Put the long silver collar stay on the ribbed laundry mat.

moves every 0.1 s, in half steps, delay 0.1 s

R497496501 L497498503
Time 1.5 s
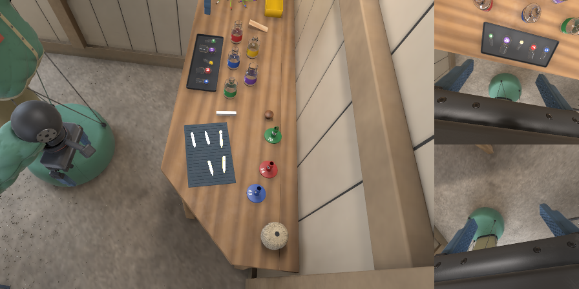C563 R414678323500600500489500401110e321676256 L500659469500600500489500401110e428655560

R512498508499502497500e520502504
R536502518497504495500e537490508
R565504532497506491500e560482515
R585504542494508486500e574472520
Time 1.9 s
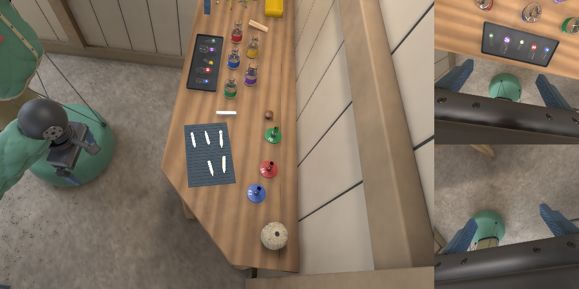C563 R419679325502600499487499401110e323674257 L500659470500600500489500401110e428656560

R596504548493510483500e582470524
R605504551493512483500e596486533
R607500553493512481500
R606502557493510481494e599496545
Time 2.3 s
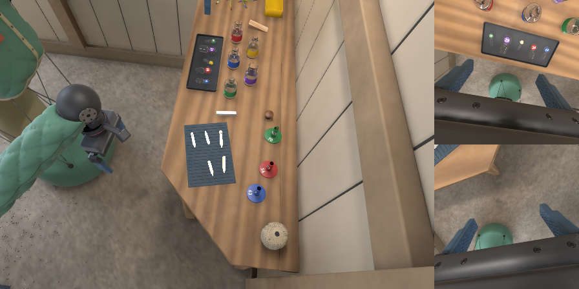C563 R437680333511599495481497402110e339669261 L500659470500600500489500401110e428656560

R606500557493510481500e593486545
R607498558493512481490
R604498555493512481500 L497498503
R607498558493510481490
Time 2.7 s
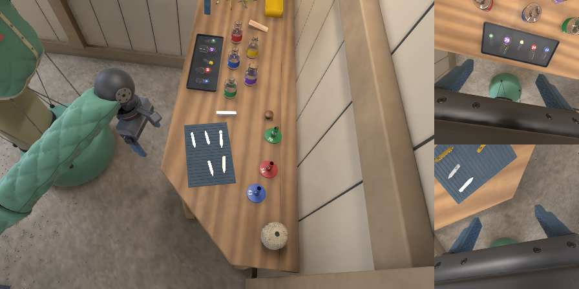C563 R462681345523596488471495404094e357667270 L500659470500600500489500401110e428655560

R606500555493510481500
R607500558493512481490
R604500555493512481500 L497496501
R606500555493510481491
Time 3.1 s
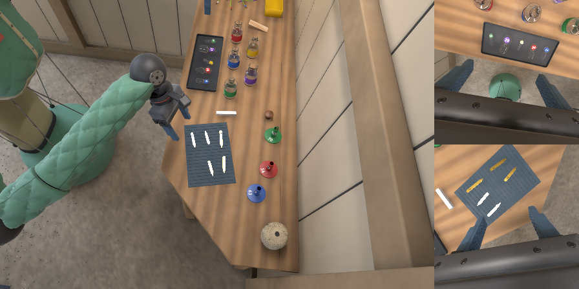C563 R484682356533592481463495407074e375667282 L500659469500600500489500401110e428655560

R607500553492510480500
R607502553492512480490
R607504551493512481500
R608506550493510481490
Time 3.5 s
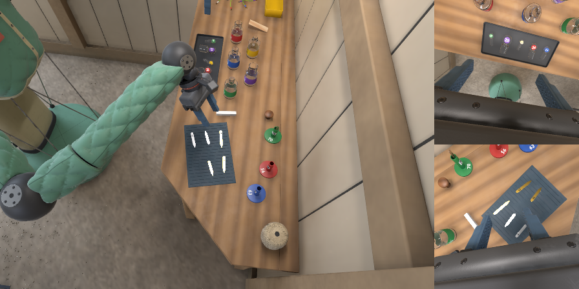C563 R507683367543587474455495411055e390666297 L500659470500600500489500401110e428655560

R607506545493510481500
R608510543493510481491
R610516537493512481500
R610524531493512481500
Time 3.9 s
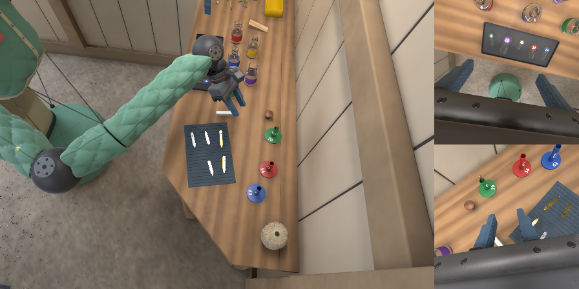C563 R529685375550580466448497415036e403665313 L500659470500600500489500401110e428655560

R605530521493510481500
R590536508493508483500e541530589
R571538496496506486500e533530574
R546536488e523528554
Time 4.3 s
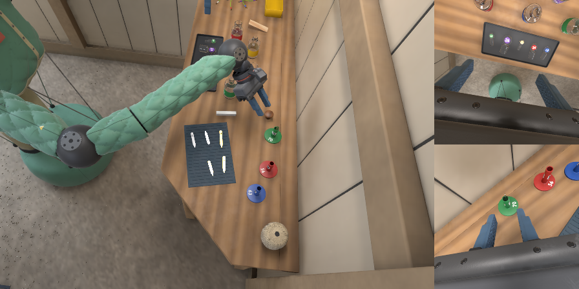C563 R550692379556572459441499419036e413666331 L500659470500600500489500401110e428655560

R525520487e514518536
hold
hold
R498498499
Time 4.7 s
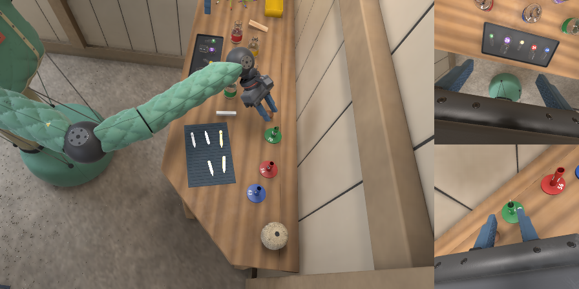C563 R555696378557571458441500419036e415669335 L500659470500600500489500401110e428655560

hold
R499500496
R506506483
R512512468
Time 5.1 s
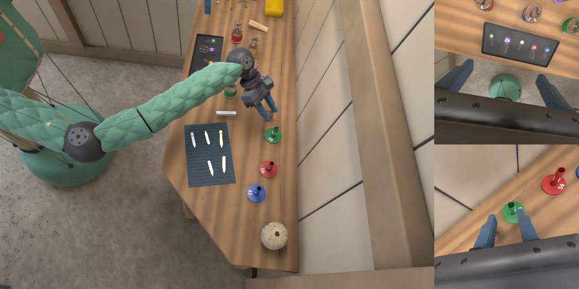C563 R556697377557571458441500419036e415669336 L500659470500600500489500401110e428655560

R517520466500502500500
R521524469
R517522480
R513514487
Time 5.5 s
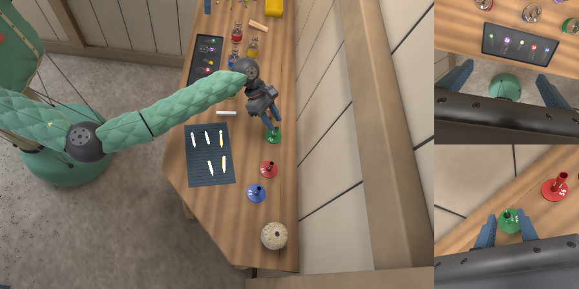C563 R560702371556571458440500420036e415670336 L500659470500600500489500401110e428655560

R504504495
R499498497
R497496497500500500464
hold
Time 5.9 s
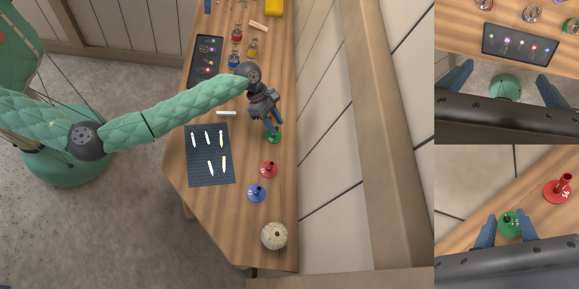C563 R561703370557571458440500420036e415671337 L500659470500600500489500401110e428655560

hold
hold
hold
hold
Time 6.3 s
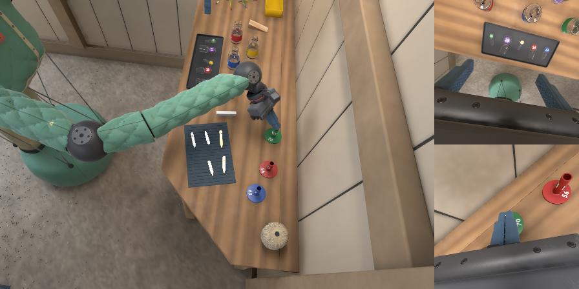C563 R561703370556571458440500420000e415671337 L500659470500600500489500401110e428655560

hold
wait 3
R496496499
R494494498
hold
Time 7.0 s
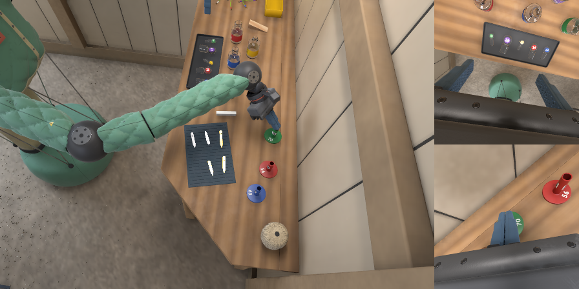C563 R561703370556571458440500420000e415671337 L500659470500600500489500401110e428655560

hold
hold
R497478501
R496456499
R494430498
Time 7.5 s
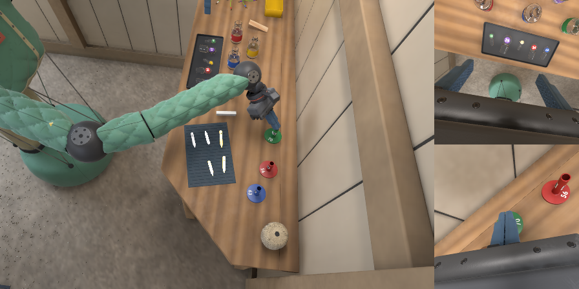C563 R561702370556571458440500420000e415670337 L500659470500600500489500401110e428655560

R489420494502500501500
R473430487515504505500
R454456473528508511500
R441478462534512513500
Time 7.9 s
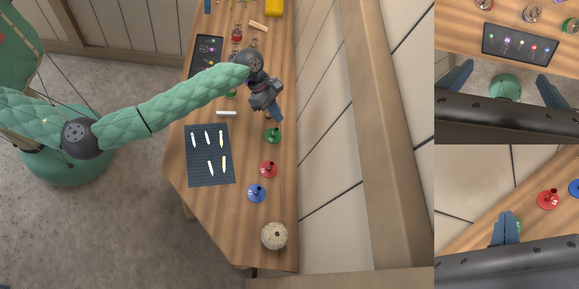C563 R559688369555573460440502420000e415664335 L500659470500600500489500401110e428655560

R436492458535512515500e479526462
R431500459535512515500
R433502461535512515500
R433506461535512515500
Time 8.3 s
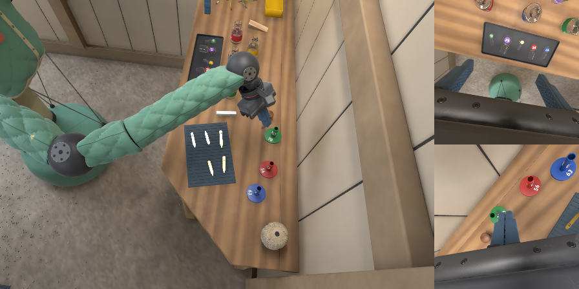C563 R547685361545586475433514427000e409666323 L500659470500600500489500401110e428655560

R433508461535512515500
R433512461535512515500
R434512462537512514500
R436514465537510514500
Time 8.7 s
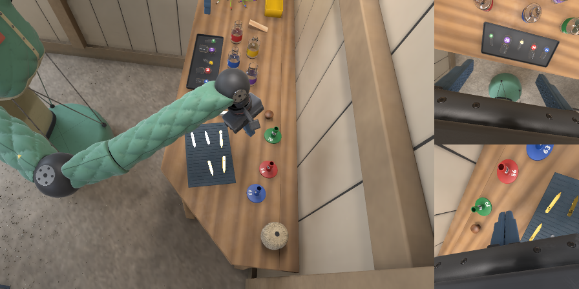C563 R535687355536593491426522436000e401672311 L500659470500600500489500401110e428655560

R436516465535510515500
R436518465535510515500
R436520465535512515500
R438520465535512515500
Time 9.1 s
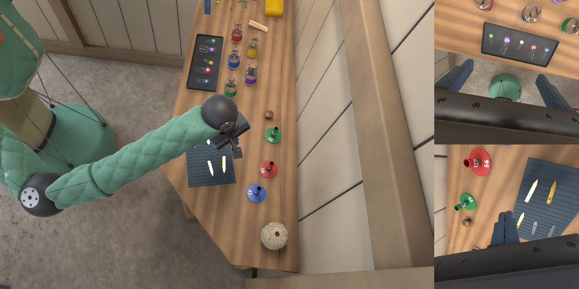C563 R520690346526595515418530450000e392679300 L500659470500600500489500401110e428655560

R437524467535512515500
R439524468535512515500e464550476
R443528469535510515500e462552480
R443532469535510515500e462554481
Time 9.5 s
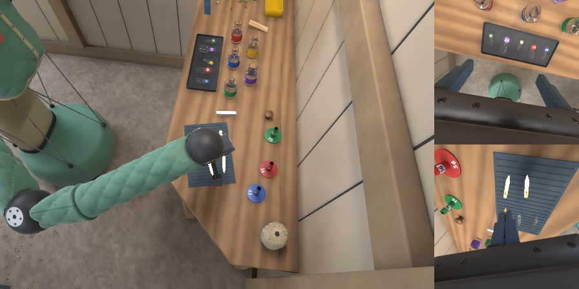C563 R510695340519592533413532463000e382688291 L500658469500600500489500401110e428655560

R446536472535510515500e461552483
R454538479533510515500
R465540485528510511500
R478538491520508509500
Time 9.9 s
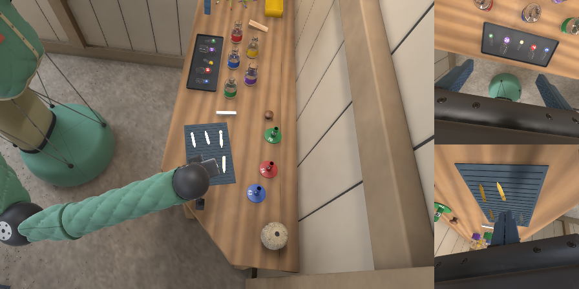C563 R498703333513582556406529479000e371698285 L500658469500600500489500401110e428655560

R487532496515504507500
R495516503
hold
hold
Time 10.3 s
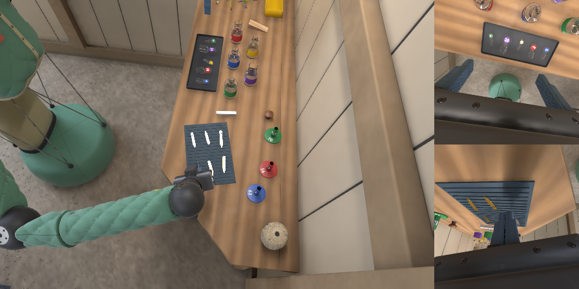C563 R495710332511576565405526486000e367703284 L500659469500600500489500401110e428655560

hold
R497496501
hold
R499496504
hold
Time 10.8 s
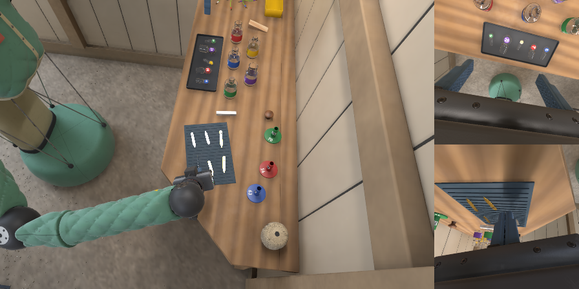C563 R495710331511576565405526486000e367703284 L500659469500600500489500401110e428655560

R499496504
hold
hold
R499506504500502500500
R499514504
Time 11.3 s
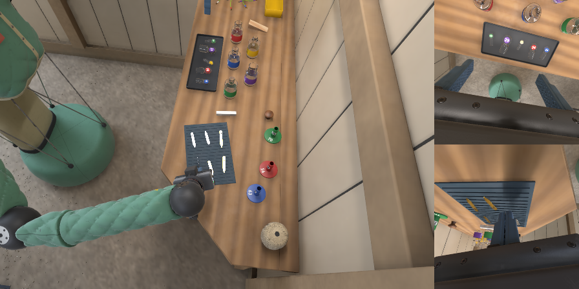C563 R495710332511576565405526486000e367703284 L500659469500600500489500401110e428655560

R497520503
R497518501
R497514501
R497510501
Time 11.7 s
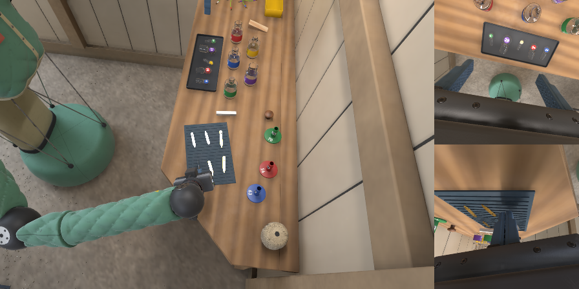C563 R495715332511576565404526486000e366705284 L500659469500600500489500401110e428655560

hold
hold
R499496504
hold
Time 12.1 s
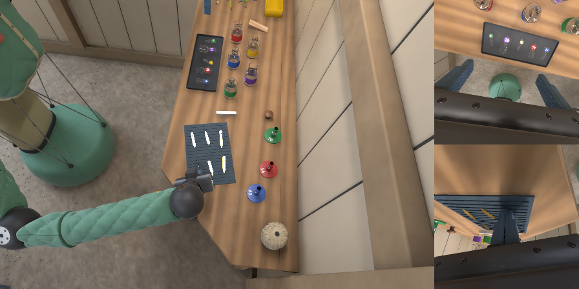C563 R495716332511576565404526486000e366705284 L500659469500600500489500401110e428655560

hold
hold
R497494501502500501514
R497490501502500501522
R497488501
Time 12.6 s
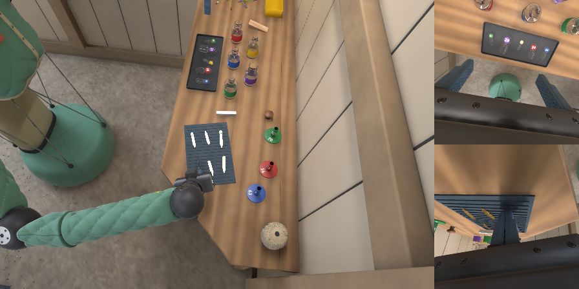C563 R495716332511575565404526487005e366706284 L500659469500600500489500401110e428655560

R499484502
R498472499
R498456499498500499514
R496436492
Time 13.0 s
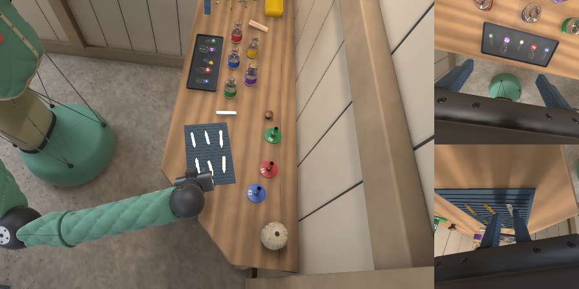C563 R495712332511575565404526487032e367704284 L500659469500600500489500401110e428655560

R494420486500500500519
R493410475
R492414472500500500505
R493428475
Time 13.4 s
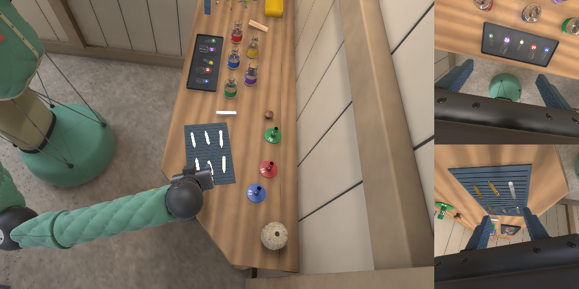C563 R494697328511575565404526487061e368698283 L500659469500600500489500401110e428655560

R494448479
R495470488
hold
hold
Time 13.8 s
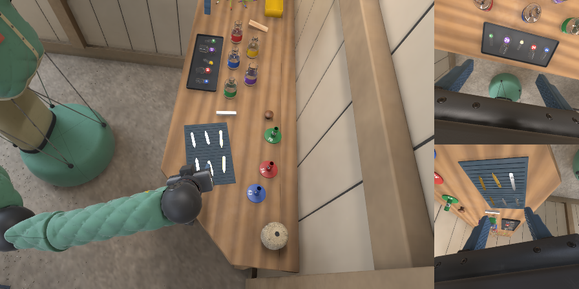C563 R494688324511575565404526487060e369693282 L500659469500600500489500401110e428655560

hold
R497496501
hold
hold
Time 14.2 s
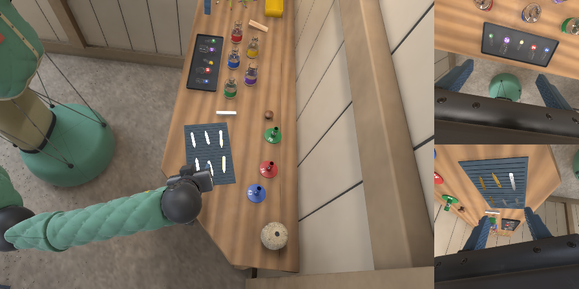C563 R493688324511575565404526487060e369693282 L500659469500600500489500401110e428655560

hold
hold
hold
hold
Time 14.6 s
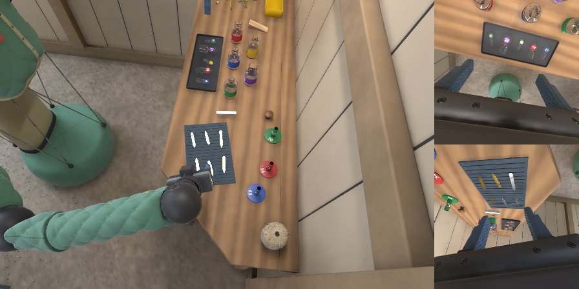C563 R493688324511575565404526487060e369693282 L500659469500600500489500401110e428655560

done
